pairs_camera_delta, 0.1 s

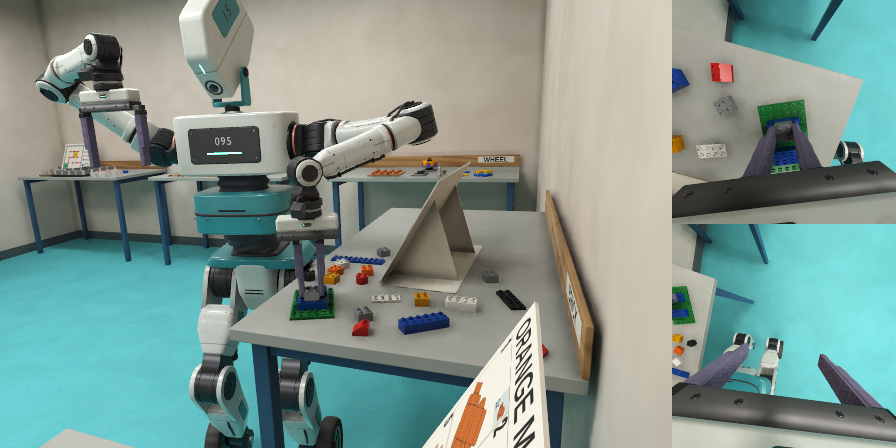R -521 -150 1106, 5 97 22, -98 0 21, 128. L -54 144 1006, 5 97 23, -100 5 -1, 30. Base. Camera 411, -5 -97 -22

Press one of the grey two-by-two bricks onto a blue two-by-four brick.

R: position x=+0 y=+0 z=+0 | L: position x=-1 y=+1 z=+0 grip=-30 | base forward=+0 left=+0 turn_left=+0.0
